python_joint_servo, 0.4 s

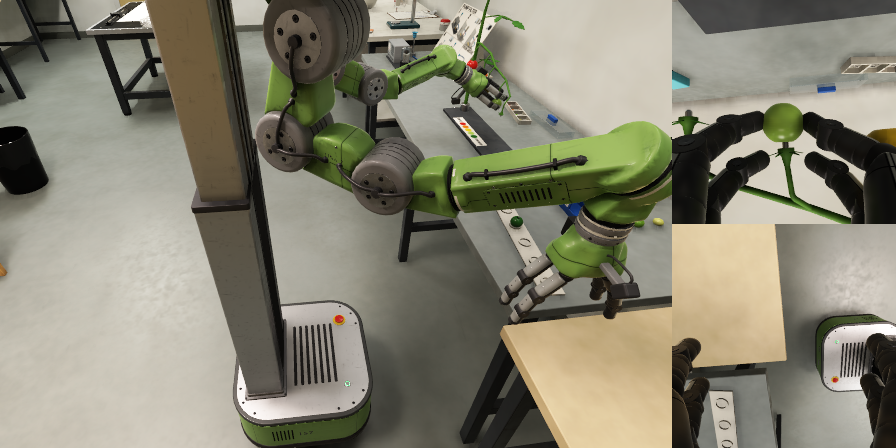R joints 33 -17 83 50 114 155 -96, 427 -419 974, 0 0 -100, -100 4 0, 126, tips 18 -74 147, 18 74 147, -18 74 147, -18 -74 147. L joints 30 9 41 48 50 -56 -123, 717 439 953, 86 0 -52, 6 99 10, 26, tips 19 20 146, 18 -22 146, -18 -19 147, -18 26 147. Torso joints 740. Base. Camera 48 -768 1456, 8 77 -63, 99 -10 -1
right.servo_j([0.572, -0.296, 1.441, 0.866, 1.995, 2.698, -1.677])
right.gripper.move(0.126)
right.move_thumb(0.018, -0.074, 0.147)
right.move_index(0.018, 0.074, 0.147)
right.move_middle(-0.018, 0.074, 0.147)
right.move_ring(-0.018, -0.074, 0.147)
left.servo_j([0.521, 0.153, 0.710, 0.843, 0.869, -0.977, -2.150])
left.gripper.move(0.026)
left.move_thumb(0.019, 0.020, 0.146)
left.move_index(0.018, -0.022, 0.146)
left.move_middle(-0.018, -0.019, 0.147)
left.move_ring(-0.018, 0.026, 0.147)
torso.move(0.740)
base.move(0.000, 0.000, 0.000)

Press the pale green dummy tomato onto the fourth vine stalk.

left.servo_j([0.521, 0.151, 0.715, 0.845, 0.868, -0.982, -2.144])
left.gripper.move(0.011)
left.move_thumb(0.019, -0.010, 0.131)
left.move_index(0.018, 0.020, 0.122)
left.move_middle(-0.018, -0.019, 0.146)
